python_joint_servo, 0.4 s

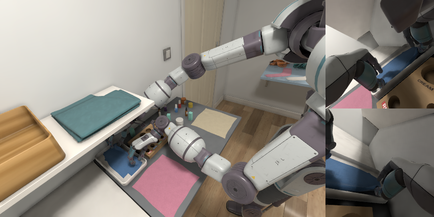R joints 78 12 -112 44 23 11 65, 892 65 45, 28 30 -91, 62 67 42, 23, tips 22 37 153, 29 81 155, 6 80 154. L joints 29 5 -35 83 -46 -91 82, 711 139 48, 26 34 -91, -55 -72 -42, 22, tips 21 -37 153, 30 -79 155, 6 -80 154. Torso joints 563. Base. Camera 355 606 755, 28 -78 -57, -96 -27 -9
right.servo_j([1.353, 0.212, -1.957, 0.776, 0.406, 0.196, 1.127])
right.gripper.move(0.023)
right.move_thumb(0.022, 0.037, 0.153)
right.move_index(0.029, 0.081, 0.155)
right.move_middle(0.006, 0.080, 0.154)
left.servo_j([0.498, 0.091, -0.612, 1.456, -0.802, -1.585, 1.432])
left.gripper.move(0.022)
left.move_thumb(0.021, -0.037, 0.153)
left.move_index(0.030, -0.079, 0.155)
left.move_middle(0.006, -0.080, 0.154)
torso.move(0.563)
base.move(0.000, 0.000, 0.000)

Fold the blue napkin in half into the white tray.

right.servo_j([1.353, 0.209, -1.959, 0.774, 0.406, 0.196, 1.129])
right.move_thumb(0.021, 0.037, 0.153)
right.move_index(0.030, 0.080, 0.154)
right.move_middle(0.006, 0.080, 0.155)
left.servo_j([0.500, 0.092, -0.610, 1.456, -0.801, -1.584, 1.430])
left.gripper.move(0.023)
left.move_thumb(0.021, -0.036, 0.153)
left.move_index(0.030, -0.080, 0.155)
left.move_middle(0.006, -0.080, 0.155)
